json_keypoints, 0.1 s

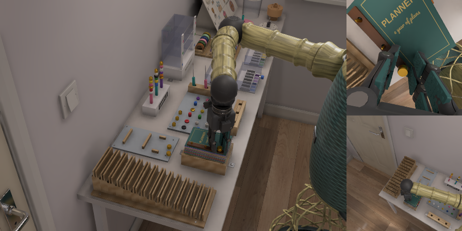R 504 22 120, -1 1 -100, -87 -49 0, 27. Base. Camera 425 1061 1091, 17 -75 -64, -97 -23 1
{"arm": {"points": [504.7, 21.1, 239.9, 524.3, 33.5, 119.9, 483.5, 10.8, 119.9]}, "base": [0.0, 0.0, 0.000]}

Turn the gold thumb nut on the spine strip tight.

{"arm": {"points": [503.9, 20.8, 240.7, 525.4, 34.5, 120.7, 480.7, 9.1, 120.8]}, "base": [-0.1, 0.0, 0.000]}
